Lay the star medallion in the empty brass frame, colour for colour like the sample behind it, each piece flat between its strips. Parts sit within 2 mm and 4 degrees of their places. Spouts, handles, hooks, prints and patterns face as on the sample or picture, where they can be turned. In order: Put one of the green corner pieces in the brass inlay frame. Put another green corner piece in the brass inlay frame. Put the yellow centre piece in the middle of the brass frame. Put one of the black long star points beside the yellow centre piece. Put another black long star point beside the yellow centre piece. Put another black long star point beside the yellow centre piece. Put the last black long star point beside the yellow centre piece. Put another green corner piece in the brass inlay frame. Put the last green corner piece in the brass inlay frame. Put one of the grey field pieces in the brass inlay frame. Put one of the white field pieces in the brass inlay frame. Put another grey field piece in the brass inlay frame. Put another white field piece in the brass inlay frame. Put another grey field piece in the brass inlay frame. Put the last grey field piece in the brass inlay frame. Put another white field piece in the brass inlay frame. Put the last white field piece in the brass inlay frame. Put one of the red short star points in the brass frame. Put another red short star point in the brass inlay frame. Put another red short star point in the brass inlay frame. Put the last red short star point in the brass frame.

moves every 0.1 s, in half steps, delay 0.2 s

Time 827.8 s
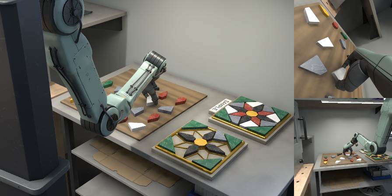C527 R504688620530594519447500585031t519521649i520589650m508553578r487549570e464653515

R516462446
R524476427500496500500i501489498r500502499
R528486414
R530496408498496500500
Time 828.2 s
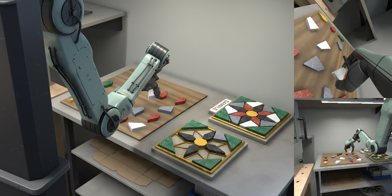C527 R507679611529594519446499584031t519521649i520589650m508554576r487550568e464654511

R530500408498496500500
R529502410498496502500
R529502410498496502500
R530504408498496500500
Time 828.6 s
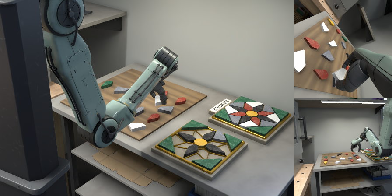C527 R513678591528594521443499582031t520521649i519588650m508554575r487552568e462657501

R530506408498496500500
R528512408498496500500
R529516410498496500500
R526522415496496501500
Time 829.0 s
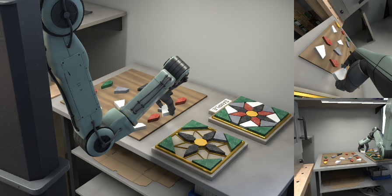C527 R520679571528594522440499580031t520521649i519588650m508554575r487552568e460658493

R525522421496496501500
R522520435498496500500
R516518450
R508514467
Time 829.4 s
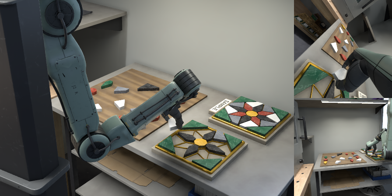C527 R525683554527594522438499578031t520521649i519588650m508554575r487552568e459659489

R505510483
R503506493
Rt499510499
hold
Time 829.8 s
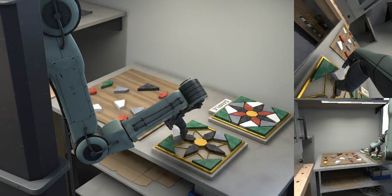C527 R527685547527594522437500578031t520521649i519588650m508554575r487552568e458659488

hold
hold
R498504500
R498510500500498500500
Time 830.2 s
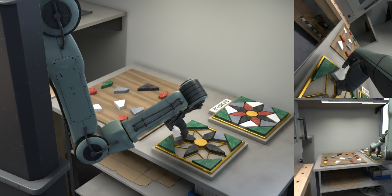C527 R527686547527594522437500578031t518521649i519588650m508554575r487552568e458659488

R498514498
R500514498
R500512500
R500508500
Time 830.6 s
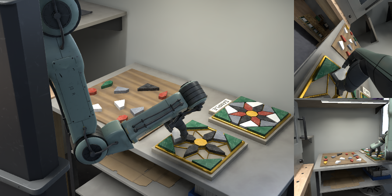C527 R527689547526594522437500577031t518521649i519588650m508554575r487552568e458659488

hold
hold
hold
Rt501505499i501495499
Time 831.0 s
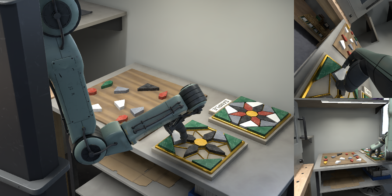C527 R527690547527594522437500577031t518521649i519588650m508554575r487552568e457659488

Rt500499500i500499500
Ri500501500
hold
Rt500499500i500501500
Ri500501500
Rt500495500i500506500m500500501r500500501
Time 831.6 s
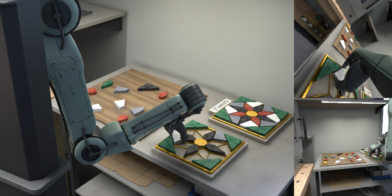C527 R527690547527594522437500577034t519519649i519590650m508554575r487552568e457659488

Rt500493500i500509500m500499506r500498505
Rt501495500m500498509r500497508
Rm500498509r500497508
Rm500500507r500499506
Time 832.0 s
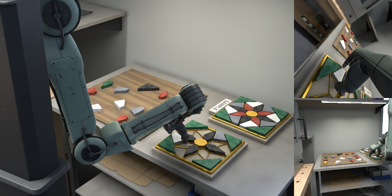C527 R527690547527594522437500577043t519513649i519598650m508553581r487550572e457659488

Rm500501505r500499504
hold
Rm500500502
R500492500r500500501
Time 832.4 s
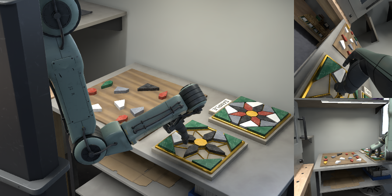C527 R527690547527594522437500577044t520513649i519599650m508553588r487548579e457659488

R498482500
R497470504
R496458509500500502500
R490458522497498504500
